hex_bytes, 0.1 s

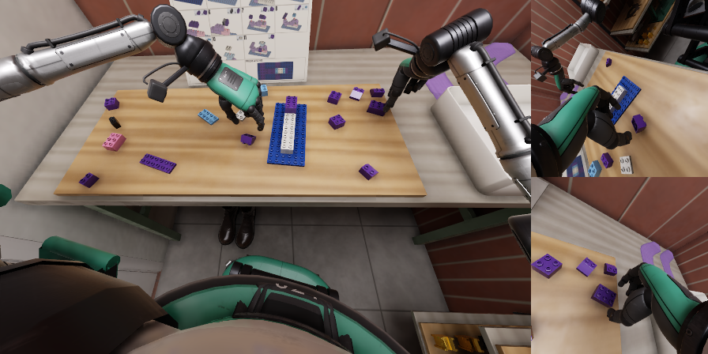R 326 360 436, 0 100 1, 46 -1 89, 32, tips 15 14 124, 15 79 125, 6 43 74, -10 40 66, -21 39 60. L -59 336 339, 7 98 18, -93 0 38, 32, tips 15 -14 124, 15 -79 126, 7 -44 74, -10 -41 65, -21 -39 59. Base. Camera 420, -4 87 49, 100 4 0

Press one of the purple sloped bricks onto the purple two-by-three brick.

800800800800800800AB380080080080080080080080080080080080080080080081F7FA80C8047167FFA87800800800800800800800800800800800800800800800800800800
